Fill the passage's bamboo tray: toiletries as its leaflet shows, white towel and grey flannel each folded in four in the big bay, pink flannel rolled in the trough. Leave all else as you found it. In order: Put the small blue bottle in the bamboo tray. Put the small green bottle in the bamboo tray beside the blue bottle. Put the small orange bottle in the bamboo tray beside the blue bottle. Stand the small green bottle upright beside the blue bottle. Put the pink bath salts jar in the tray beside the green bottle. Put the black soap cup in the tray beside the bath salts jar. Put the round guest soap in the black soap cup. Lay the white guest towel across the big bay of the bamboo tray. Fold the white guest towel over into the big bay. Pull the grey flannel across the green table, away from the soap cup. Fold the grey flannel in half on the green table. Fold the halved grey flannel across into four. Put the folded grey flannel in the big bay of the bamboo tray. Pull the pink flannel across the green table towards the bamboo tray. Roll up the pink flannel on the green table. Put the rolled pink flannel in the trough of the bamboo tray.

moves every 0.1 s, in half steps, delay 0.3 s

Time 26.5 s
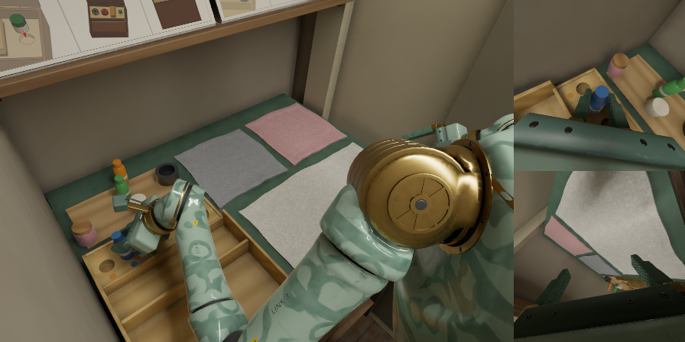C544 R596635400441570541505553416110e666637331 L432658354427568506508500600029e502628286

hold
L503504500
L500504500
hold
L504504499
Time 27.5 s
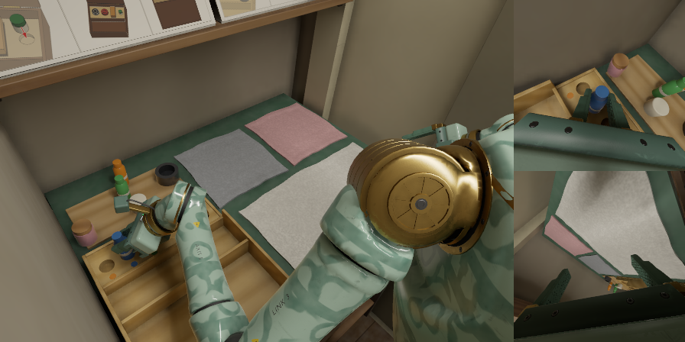C544 R596635400441570541505553416110e666637331 L432658354427568506508499600029e502628285

hold
L500504503
hold
L501504501
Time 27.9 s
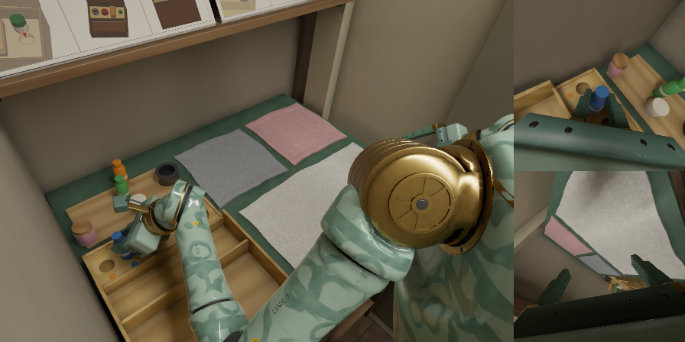C544 R596635400441570541505553416110e666637331 L432658354427568506508499600029e502627285

L504504501
L506504500
L506504497500502497500
hold
hold
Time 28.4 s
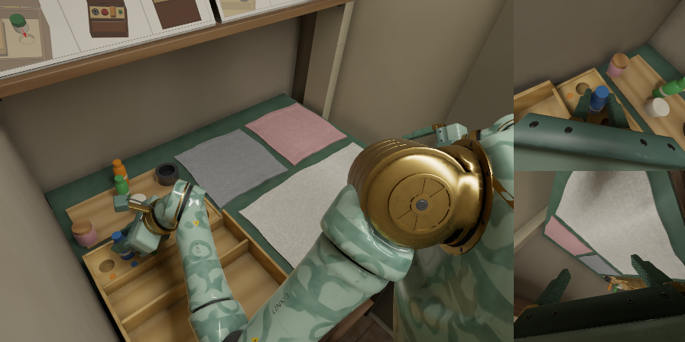C544 R596635400441570541505553416110e666637331 L432658354427568506508500600029e502628286

L503504497
L501506496
L500504494
L499504496
L496504496
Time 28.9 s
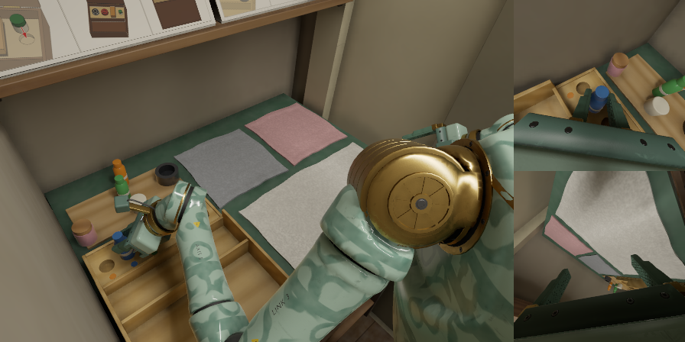C544 R596635400441570541505553416110e666637331 L433658354427568506508500600029e502627285

L494504497
L494506497
L494504497
L494504500
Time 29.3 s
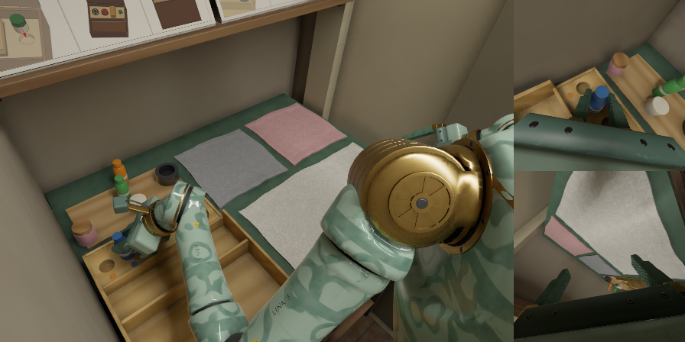C544 R596635400441570541505553416110e666637331 L432658354427568507509499600029e502627285

L493504501
L494504503
L496504501
L497504503
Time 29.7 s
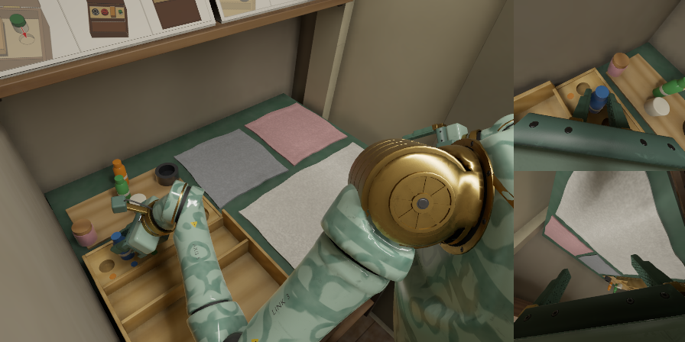C544 R596635400441570541505553416110e666637331 L432658354428569507509499600029e501627285

L499504504
L500504506
L500504506
L501504507
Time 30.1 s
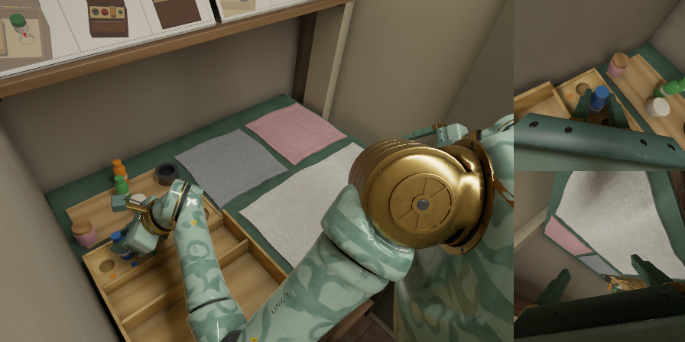C544 R596635400441570541505553416110e666637331 L432658354428569506508500600029e501627286

L504504507
L504502504
L503504503504498499500
L503504500
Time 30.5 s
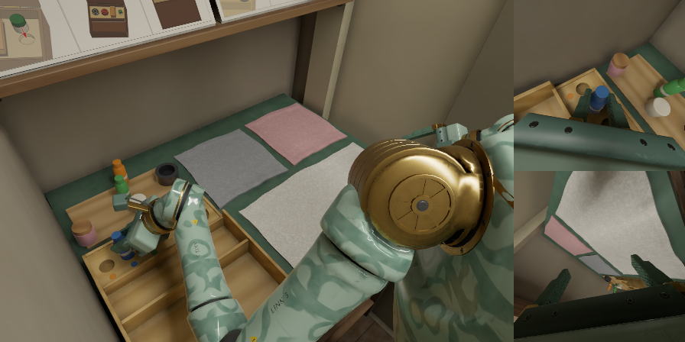C544 R596635400441570541505553416110e666637331 L432658354427569505508501600029e501627286

L501504499501498499500
L503504497501498499500
L501504496
hold
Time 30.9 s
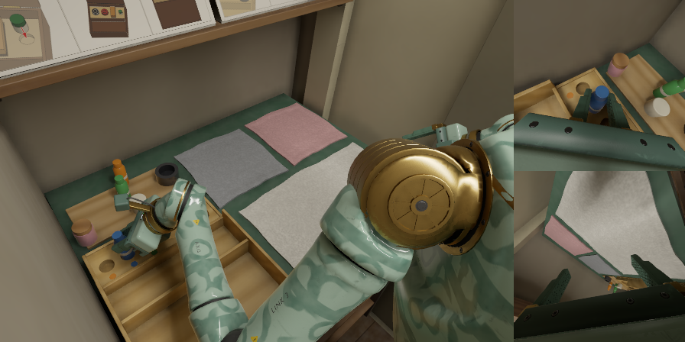C544 R596635400441570541505553416110e666637331 L432658354427568505507500600029e502628286

L500504497
L503504497
hold
L504504499
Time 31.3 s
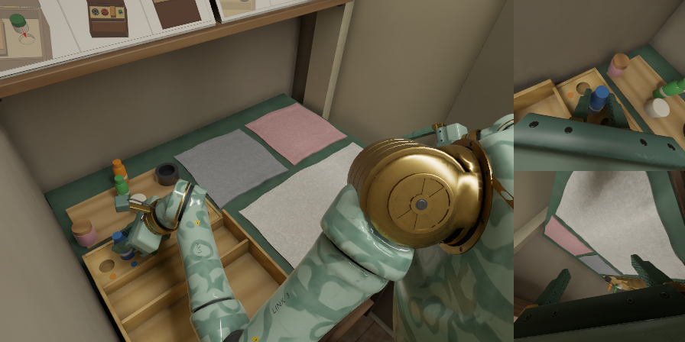C544 R596635400441570541505553416110e666637331 L432658354427568505506499600029e502628286

L504504496
hold
L503506494
L504506493
L504504493
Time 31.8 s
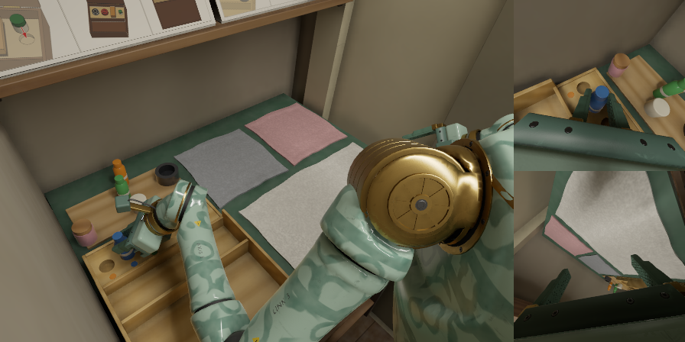C544 R596635400441570541505553416110e666637331 L433658354426568505506499600029e502628286

L500504492
L500504494
L500504497497500497500
hold
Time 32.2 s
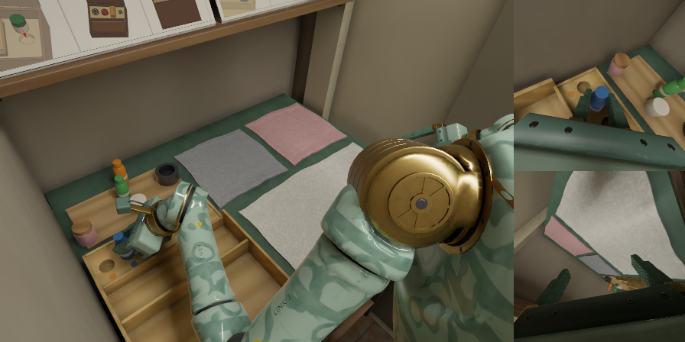C544 R596635400441570541505553416110e666637331 L433658354426567506506499600029e503628285

hold
hold
L499506496
L497506491
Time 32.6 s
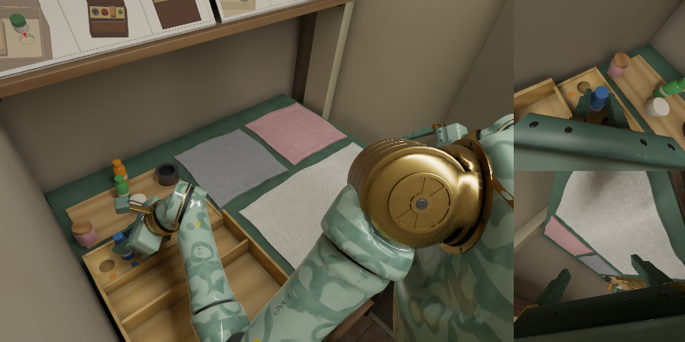C544 R596635400441570541505553416110e666637331 L433658354427568506507499600029e502628285

L496504490
L496504490
L494504491496500499500
L493504490
hold
L492504491
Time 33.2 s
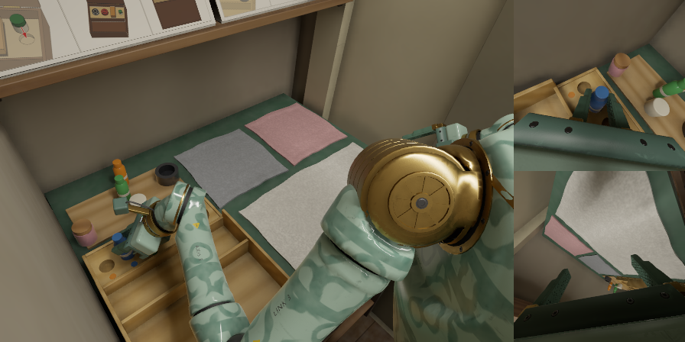C544 R596635400441570541505553416110e666637331 L433658353427568506507498600029e502627284

L493506493497500500500
L496506496501500499500
L497504497
L500500500
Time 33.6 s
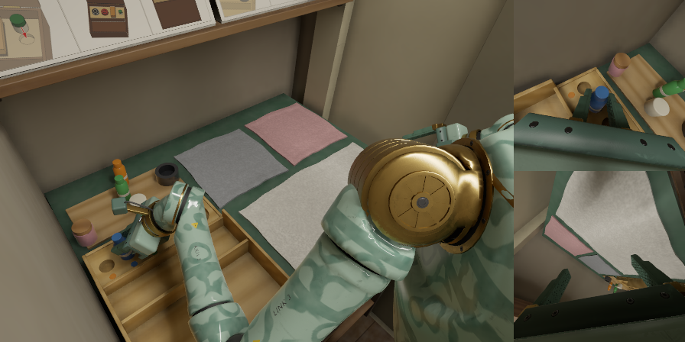C544 R596635400441570541505553416110e666637331 L432658353428569507507498600029e502627284

L500498500497502500500
L501498501
L503500500
L503502500
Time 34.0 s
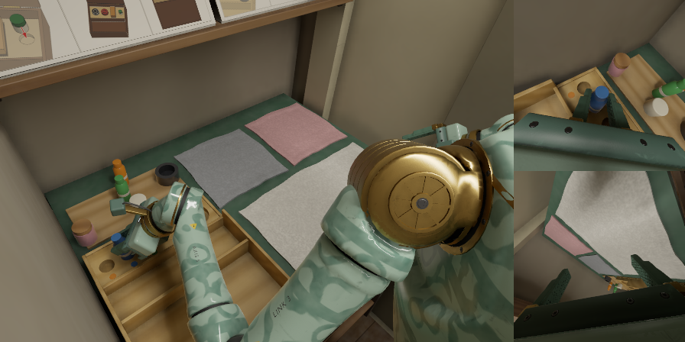C544 R596635400441570540505553416110e666637331 L432658353428569508507497600029e502627284

L501504499
L500506500
hold
L501504501
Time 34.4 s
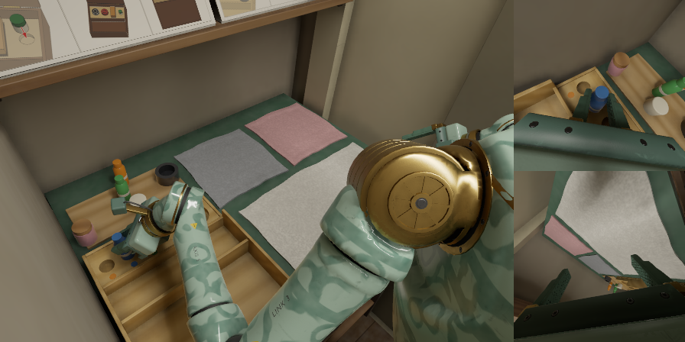C544 R596635400441570541505553416110e666637331 L433658354428569508508497600029e502627284

L508504503
L508504500501500499500
hold
L500502500
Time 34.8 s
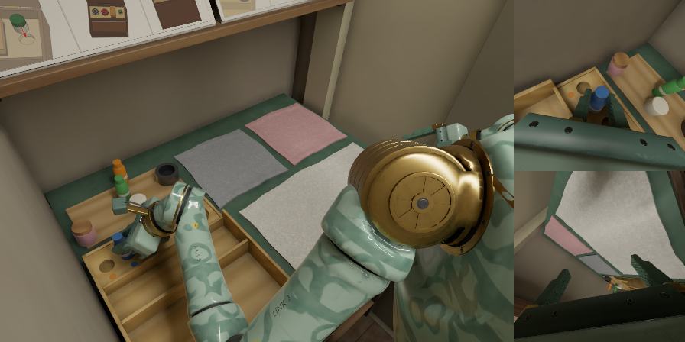C544 R596635400441570541505553416110e666637331 L433658354428569507508498600029e502627284

L499504501
hold
hold
hold
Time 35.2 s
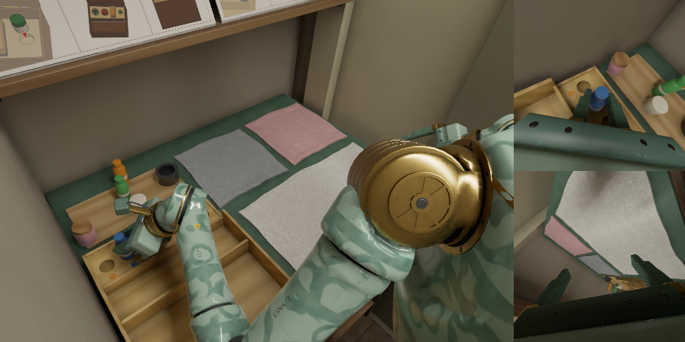C544 R596635400441570541505553416110e666637331 L433658354428568508508498600029e502627284

L500502500
hold
L499504499
hold
L496502499
hold
L496504499
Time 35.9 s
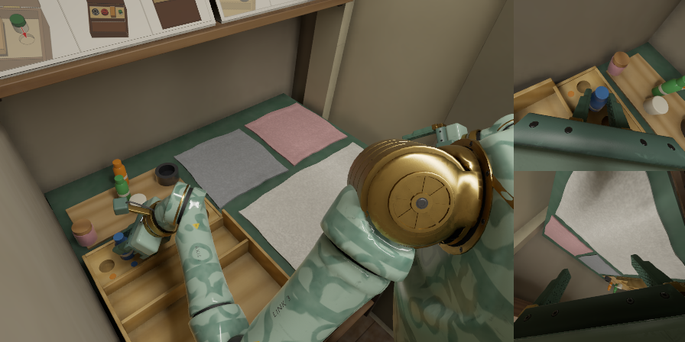C544 R596635400441570541505553416110e666637331 L433658354428569508508498600029e502627284

L496504499
L496504501
hold
L494504500
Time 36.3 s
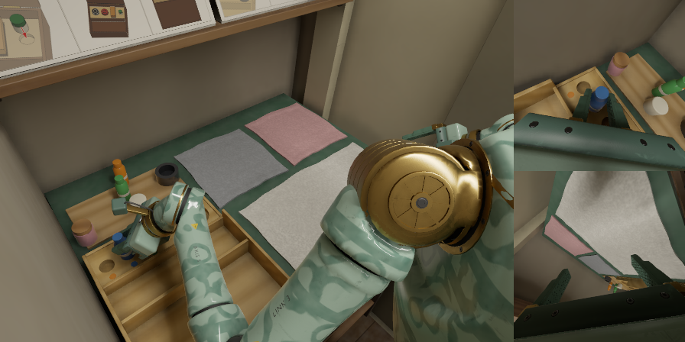C544 R596635400441570541505553416110e666637331 L433658354428569508508497600029e502627284

L494504503
hold
L493502504
L491504506
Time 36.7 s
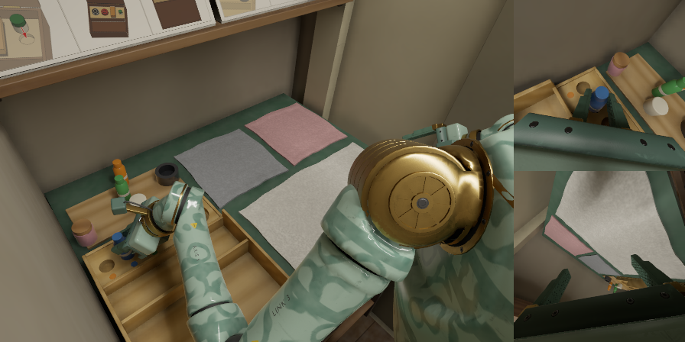C544 R596635400441570541505553416110e666637331 L432658354428569508508497600029e501627284

L496504504
hold
L500504500503498500500
L501502499
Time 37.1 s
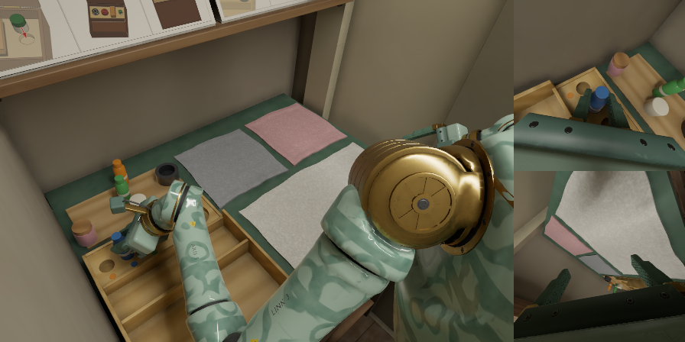C544 R596635400441570541505553416110e666637331 L432658354429570507508498600029e501627285

L501504499501498499500
L501504499
hold
L500504497
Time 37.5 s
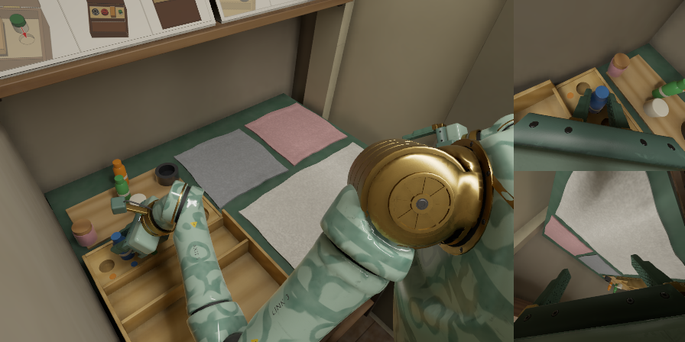C544 R596635400441570541505553416110e666637331 L432658354428569507507497600029e501627285

L501504499
L501504501
L501504504
hold
L501504504
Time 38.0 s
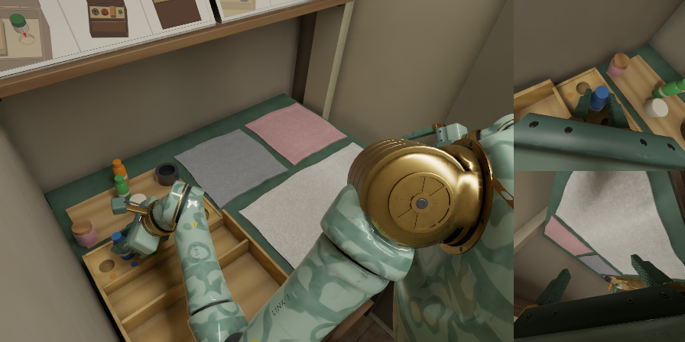C544 R596635400441570541505553416110e666637331 L432658354428569507507497600029e502627285

L503504506
L504502507
hold
L506504509
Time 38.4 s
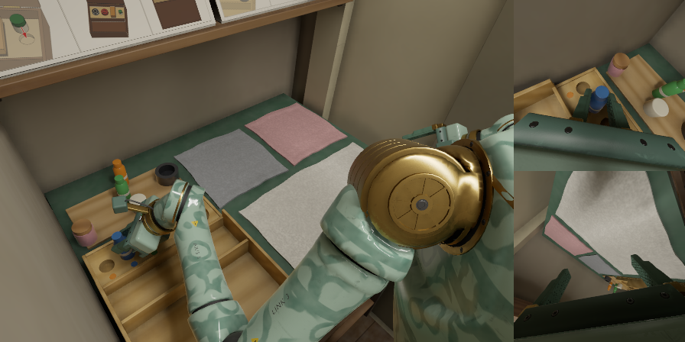C544 R596635400441570541505553416110e666637331 L432658354428569506507498600029e502627285

L508504509
L507502507504500496500
L504502504504498496500
L503504503
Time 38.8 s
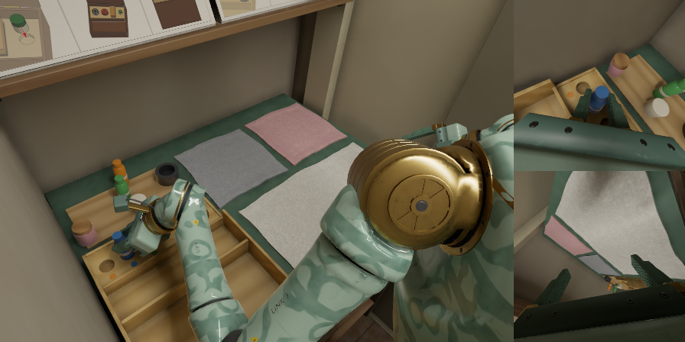C544 R596635400441570541505553416110e666637331 L433658354427568505506499600029e502628286

L503504503504498499500
L501506501
L501506501503498497500
L501504501
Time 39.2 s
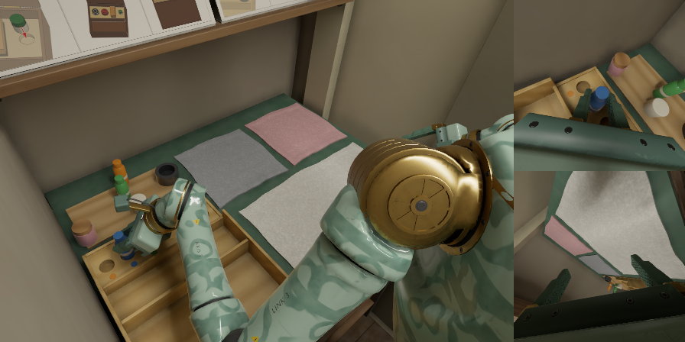C544 R596635400441570541505553416110e666637331 L433658354427569504505499600029e502628287

L500504500
hold
hold
L499504499
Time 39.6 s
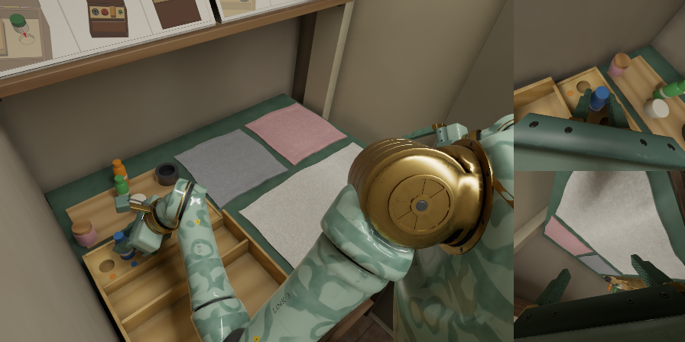C544 R596635400441570541505553416110e666637331 L433658354427569504504498600029e502628287

hold
L501504499
L503504500
L504504501
L504504499
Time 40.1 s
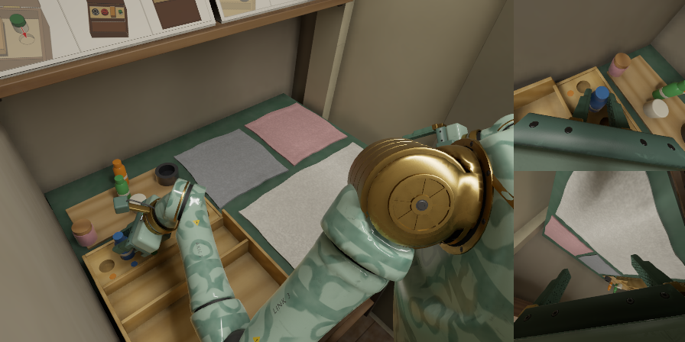C544 R596635400441570541505553416110e666637331 L433658354428569505504497600029e502628286

L507504499
L509504497
hold
L501504499
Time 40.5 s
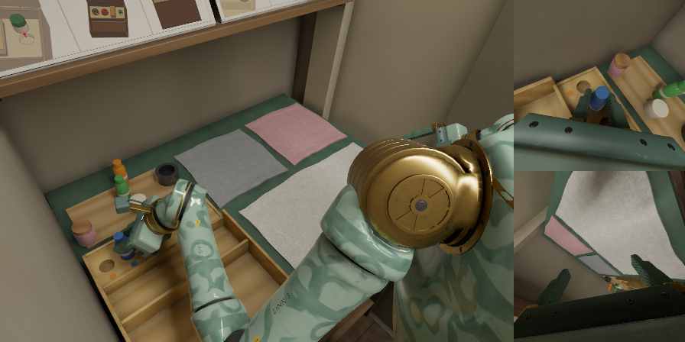C544 R596635400441570541505553416110e666637331 L433658354427568505504498600029e503628286

L500504500
hold
L500506500
hold
L501504499
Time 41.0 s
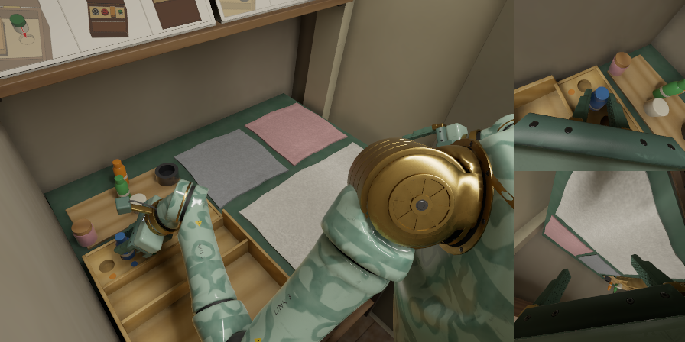C544 R596635400441570541505553416110e666637331 L434658354427569504504498600029e503628286

hold
L503504497
L504504496
L506504494
L503504494
L502504493
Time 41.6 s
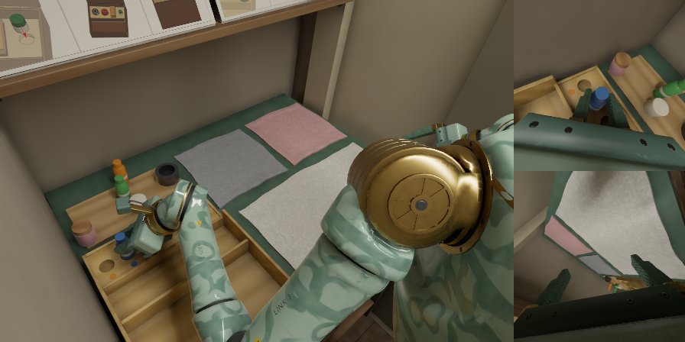C544 R596635400441570541505553416110e666637331 L434658354427569505504497600029e503628286

L502504490
hold
L500506489
hold
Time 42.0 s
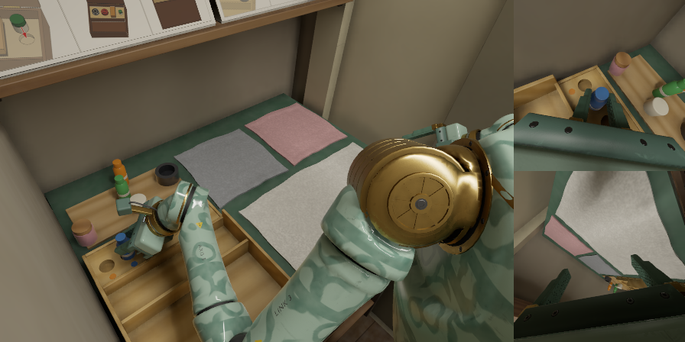C544 R596635400441570541505553416110e666637331 L434658353427568505504497600029e503628285

L500504492497500497500
L500506494
L499506499496502499500
L499504499496502499500
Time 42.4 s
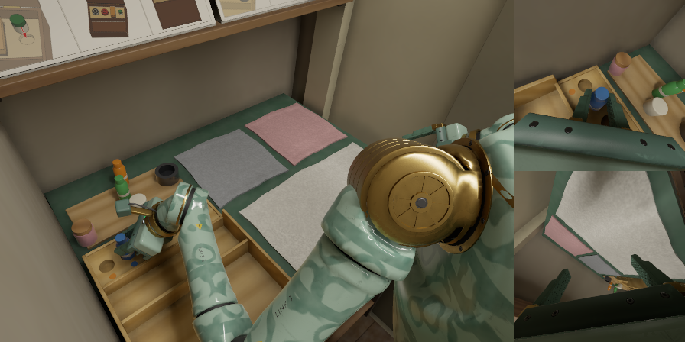C544 R596635400441570541505553416110e666637331 L434658353427568506505495600029e503628284

L497504500497502497500
L497504500
L499504501
hold
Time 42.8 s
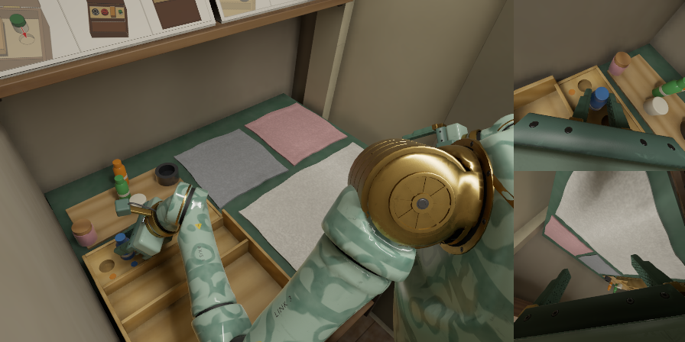C544 R596635400441570541505553416110e666637331 L434658353428569507506496600029e503628284

hold
L500500500500500500516
hold
hold
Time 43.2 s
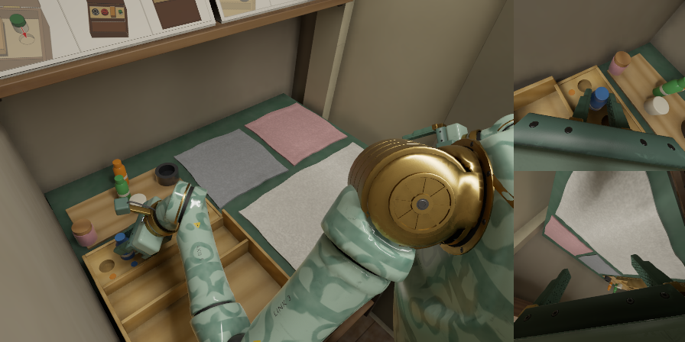C544 R596635400441570541505553416110e666637331 L434658353428569506506498600029e502628285

hold
L510482499
L530456499
L532440516497502497500
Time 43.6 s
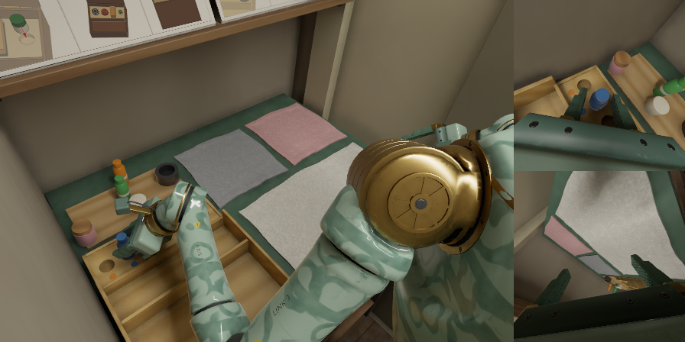C544 R596635400441570541505553416110e666637331 L434658354428569506506498600045e502628285

L513438551493504496500
L489454583493506493500
L476482604494512491500
L471508608500518492500
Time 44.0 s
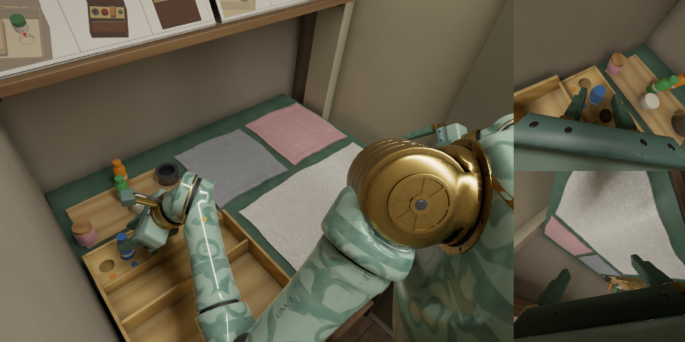C544 R596635400441570541505553416110e666637331 L437653354428569506506498600045e504629286

L468528608506524492500
L463532608506528492500
L456520604500528494500
L460506580497522497500
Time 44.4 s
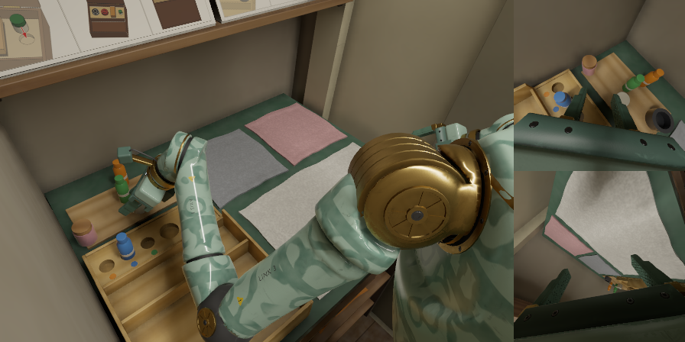C544 R596635400441570541505553416110e666637331 L434647375433574509515501599045e494627305

L480498539499512499500
hold
hold
hold
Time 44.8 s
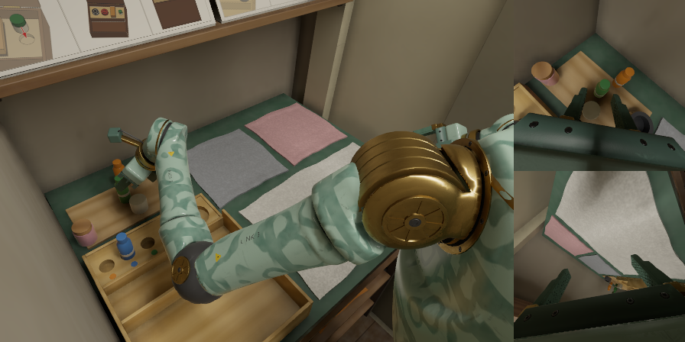C544 R596635400441570541505553416110e666637331 L426651396439577520532500595045e484618317

hold
hold
L500500497
hold
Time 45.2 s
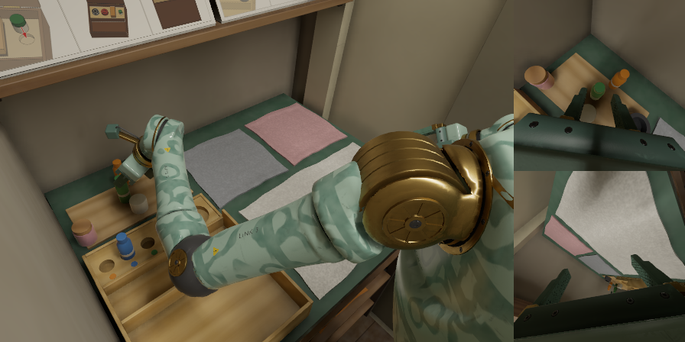C544 R596635400441570541505553416110e666637331 L425651397440577522534500594045e484617318

hold
hold
L490526504500500500503
L479552510500500503500e505504517
L472556511
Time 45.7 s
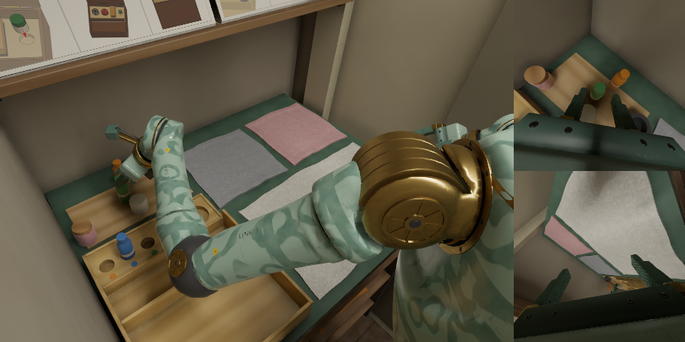C544 R596635400441570541505553416110e666637331 L425651397440577522534500594045e484617318

L476542509
L486522505
L496506501500500500500
hold
